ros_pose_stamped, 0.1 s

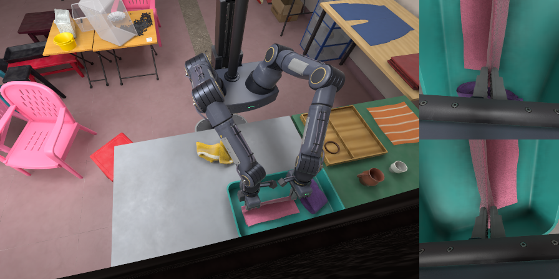R 677 -111 63, 27 0 -96, 96 1 27, 4. L 676 96 63, 26 0 -97, -97 0 -26, 4. Base. Camera 839 -316 951, -50 11 -86, 20 98 1
right_pose: {position: {x: 0.6771, y: -0.1113, z: 0.0633}, orientation: {x: 0.698, y: 0.704, z: 0.094, w: 0.095}}
right_gripper: {position: 0.0041}
left_pose: {position: {x: 0.6761, y: 0.0962, z: 0.0633}, orientation: {x: -0.702, y: 0.700, z: -0.093, w: 0.093}}
left_gripper: {position: 0.0041}
base: {forward: 0.0000, left: 0.0000, turn_left: 0.000}

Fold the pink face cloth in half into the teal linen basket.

right_pose: {position: {x: 0.6546, y: -0.1118, z: 0.0450}, orientation: {x: 0.700, y: 0.705, z: 0.079, w: 0.081}}
right_gripper: {position: 0.0000}
left_pose: {position: {x: 0.6542, y: 0.0978, z: 0.0442}, orientation: {x: -0.704, y: 0.701, z: -0.081, w: 0.080}}
left_gripper: {position: 0.0000}
